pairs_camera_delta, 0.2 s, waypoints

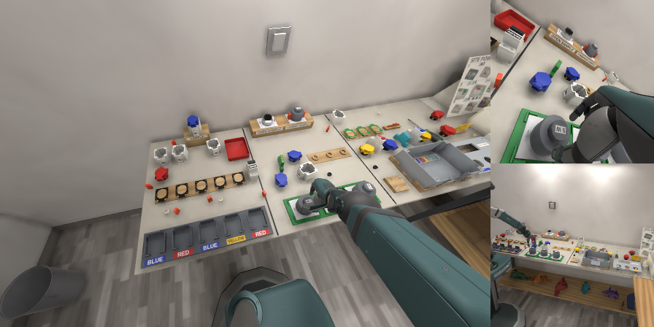R 231 127 560, -1 61 80, 20 -78 60, 31, tips 16 15 124, 16 79 125, 6 44 74. Base. Head 76 55. Camera 633, 0 -57 -82

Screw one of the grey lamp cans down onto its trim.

position x=+7 y=+21 z=-25 rotation rx=-6.0 ry=-0.1 rz=+2.5 grip=+1 thumb thumb_x=+0 thumb_y=+0 thumb_z=+0 index index_x=+0 index_y=+0 index_z=+0 middle middle_x=+0 middle_y=+0 middle_z=+0
